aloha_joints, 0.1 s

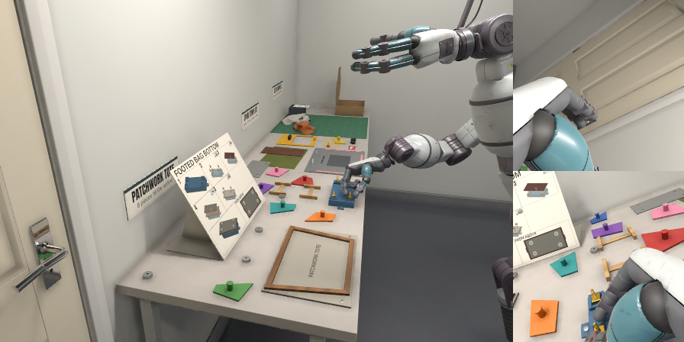R joints 43 31 -36 110 11 -58 100, 753 -76 54, 37 66 -65, 82 -56 -10, 6, tips 21 39 153, 23 77 155, 9 54 93. L joints 69 24 2 114 11 -81 107, 839 366 588, 89 -45 -9, -43 -88 19, 119, tips 21 14 152, 30 -130 154, 6 -130 154. Torso joints 484. Base. Camera 1038 1205 636, 5 -93 -36, -100 -5 -1
[1.197, 0.410, 0.039, 1.984, 0.199, -1.418, 1.865, 1.00, 0.021, 0.014, 0.152, 0.030, -0.130, 0.154, 0.006, -0.130, 0.154, 0.744, 0.546, -0.627, 1.914, 0.186, -1.005, 1.750, 0.05, 0.021, 0.039, 0.153, 0.023, 0.077, 0.155, 0.009, 0.054, 0.093, 0.484, 0.000, 0.000, 0.000]

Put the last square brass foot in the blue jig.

[1.197, 0.410, 0.039, 1.984, 0.199, -1.419, 1.865, 1.00, 0.021, 0.013, 0.152, 0.030, -0.130, 0.154, 0.006, -0.130, 0.154, 0.740, 0.554, -0.623, 1.924, 0.192, -1.008, 1.750, 0.05, 0.021, 0.039, 0.153, 0.023, 0.077, 0.155, 0.009, 0.054, 0.093, 0.484, 0.000, 0.000, 0.000]
